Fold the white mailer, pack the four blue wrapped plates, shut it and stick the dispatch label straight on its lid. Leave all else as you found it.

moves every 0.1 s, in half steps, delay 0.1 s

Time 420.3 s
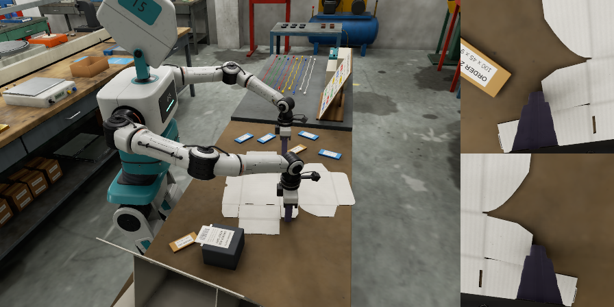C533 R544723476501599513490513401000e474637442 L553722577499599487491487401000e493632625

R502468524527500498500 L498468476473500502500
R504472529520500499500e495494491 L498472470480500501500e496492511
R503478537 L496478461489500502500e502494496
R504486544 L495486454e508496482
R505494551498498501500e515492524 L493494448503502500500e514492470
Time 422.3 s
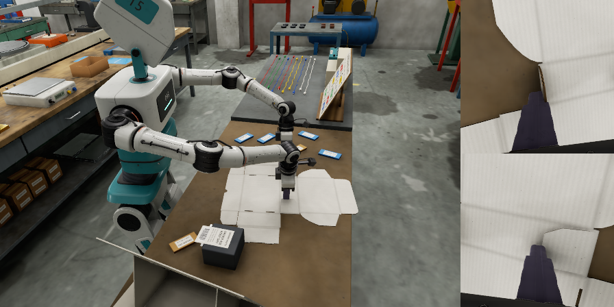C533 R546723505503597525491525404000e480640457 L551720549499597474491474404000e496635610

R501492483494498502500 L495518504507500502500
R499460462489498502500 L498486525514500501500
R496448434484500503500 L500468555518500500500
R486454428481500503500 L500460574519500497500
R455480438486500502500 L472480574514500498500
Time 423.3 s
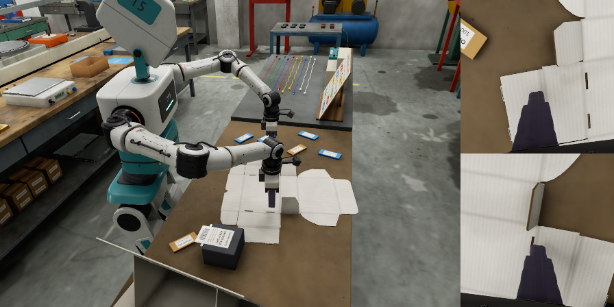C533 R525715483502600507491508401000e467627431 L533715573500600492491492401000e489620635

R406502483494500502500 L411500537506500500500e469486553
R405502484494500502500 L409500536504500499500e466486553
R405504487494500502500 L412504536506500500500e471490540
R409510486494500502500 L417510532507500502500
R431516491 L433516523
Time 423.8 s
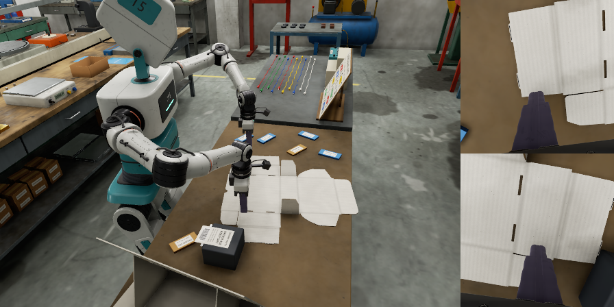C533 R499716479501600502491502400000e455624419 L509715583501600498491498400000e480617648

R454520495497500503500 L455522515504500502500
R477514498 L477516507
hold
hold
hold
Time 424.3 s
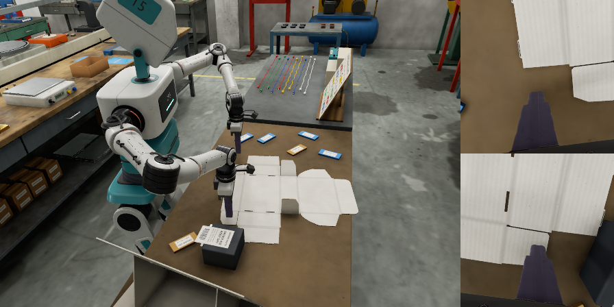C533 R490719477500600500491500400000e452626417 L500719585500600500491500400000e479618650

R526496518500500500540 L539496487496500501500
R553492534500500500540 L580492476494502502500
R561490540500502500540 L591492471494502502500
R559492541500502500540 L589492471494502500500e526500462
R555496545500500500540 L590490473493502498500e526504459
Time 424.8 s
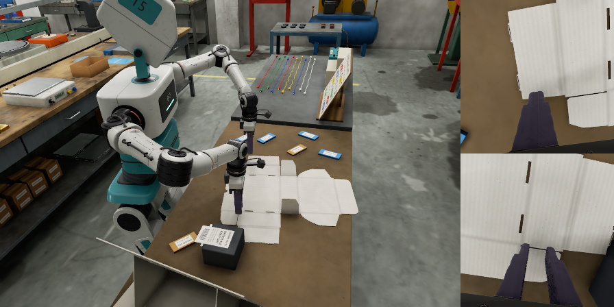C533 R502717486500600500490500401044e463626426 L518717580499600496490496401000e485619642

R555500548500500500540 L591492471492500499500e527514455
R552508551502502499539 L590500473493500501500e528518450
R546514553 L590504473494500500500
R541518557 L590510473493502498500
R537520555499500498500 L586514474493502498500
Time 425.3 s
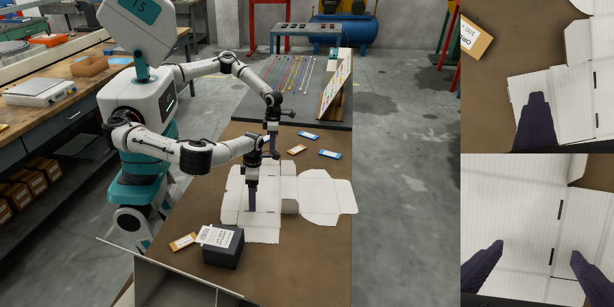C533 R515719500499600500489500401104e474629442 L544717572498599489489489401000e492625627

R529518546 L570514480496500498500
R522514531e516508534 L549510484496500498500
R510518515502502499500e507508518 L524506485496500498500
R504524505e502510509 L507502483493500498500
R500530500 L500500482492500499500
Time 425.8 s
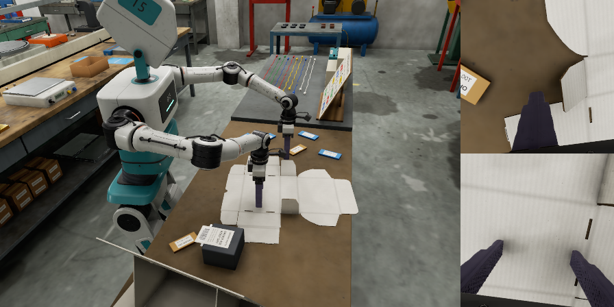C533 R520725508499600500488500401104e479632451 L555719567498599483488483402000e496631617

R500532500 L497504481490500501500
R499528498 L498500476490500501500
L500496469493500501500
L498490467493500501500
L498484470
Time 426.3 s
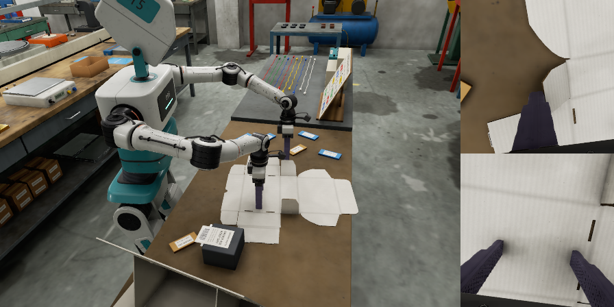C533 R520726508500600500488500401104e479633451 L554717560497597476488475404000e496632616

L499484472
L500484469498500501500
L500486469496500501500
L500488469
L498494464
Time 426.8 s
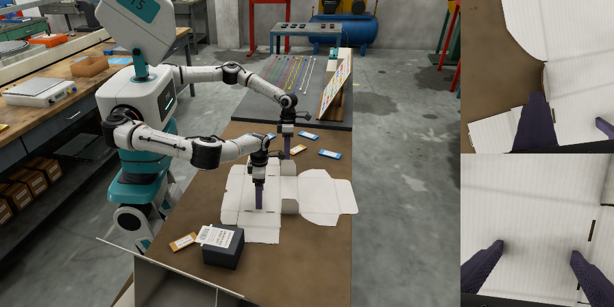C533 R520726508500600500488500401104e479633451 L553713552497596473488473404000e496630613

L499502462503500500500
L499514462
L498522464
L499516477
hold
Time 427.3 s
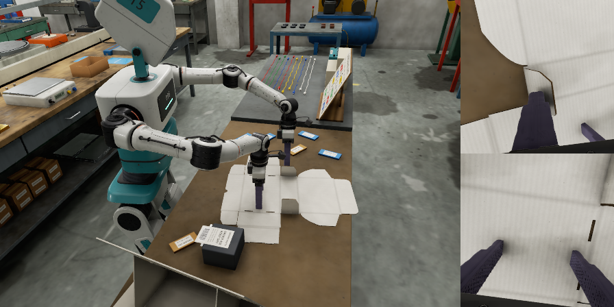C533 R520726508500600500488500401104e479633451 L552715543497597474488474404000e497631605

hold
L503504500
L503506497
L501522483
L500538469
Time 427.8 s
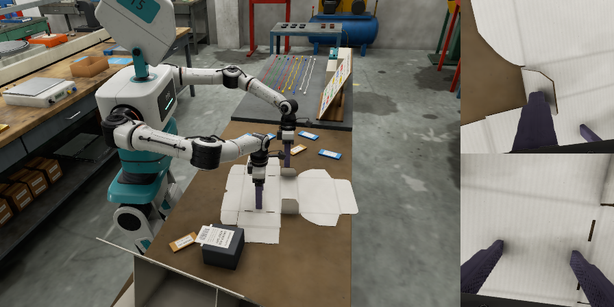C533 R520726508500600500488500401104e479633451 L552716541497597474488474404000e497633604

L498542470
L500536479
L501528489
L502522493
L503516497
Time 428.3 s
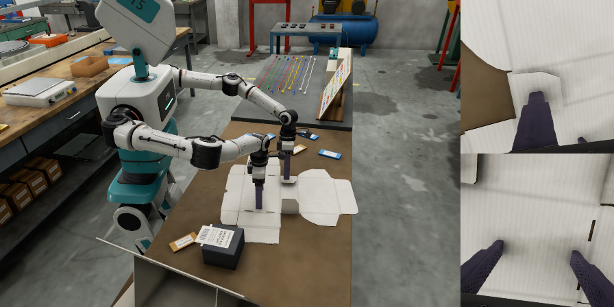C533 R520726508500600500488500401104e479633451 L551724536497597474488474404000e497638597

L504514499
hold
L504508502
L506480519506500500500
L508450540513500500500
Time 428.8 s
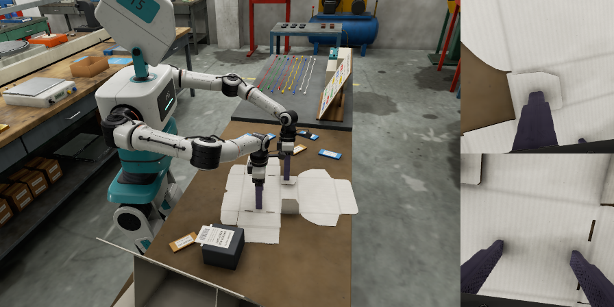C533 R520726508500600500488500401104e479633451 L551723537497597476488476404000e497636598

L512444560517498498500
L507462573519500497500
L478486572514500498500
L443502562508500501500
L426508555507500502500e485468581
